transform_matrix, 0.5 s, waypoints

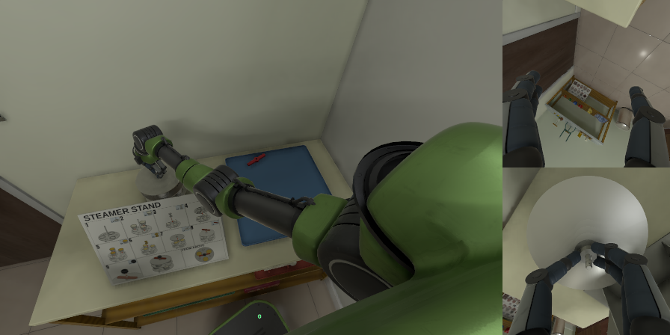R 774 -6 145, -2 -2 -100, -85 -52 2, 14, tips 0 -15 145, 12 15 146, -12 16 146. L 530 584 169, 49 30 -81, -87 19 -46, 126, tips 0 75 145, 12 -74 147, -12 -74 147. Base. Head -33 51. Camera 99 -39 869, 52 -34 -78, -54 -84 0
right matrix: 0.521 -0.853 -0.016 0.774 -0.854 -0.521 -0.017 -0.006 0.006 0.023 -1.000 0.145; gripper: 0.014; thumb: 0.000 -0.015 0.145; index: 0.012 0.015 0.146; middle: -0.012 0.016 0.146
left matrix: -0.015 -0.869 0.495 0.530 -0.933 0.189 0.305 0.584 -0.359 -0.458 -0.814 0.169; gripper: 0.126; thumb: 0.000 0.075 0.145; index: 0.012 -0.074 0.147; middle: -0.012 -0.074 0.147
base: 0.000 0.000 0.000
head: -0.576 0.898

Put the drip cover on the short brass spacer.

right matrix: 0.528 -0.849 -0.017 0.774 -0.849 -0.528 -0.018 -0.006 0.007 0.024 -1.000 0.145; gripper: 0.023; thumb: 0.000 -0.020 0.145; index: 0.012 0.020 0.146; middle: -0.012 0.021 0.146
left matrix: -0.014 -0.868 0.496 0.531 -0.933 0.190 0.306 0.584 -0.360 -0.458 -0.813 0.169
head: -0.579 0.898
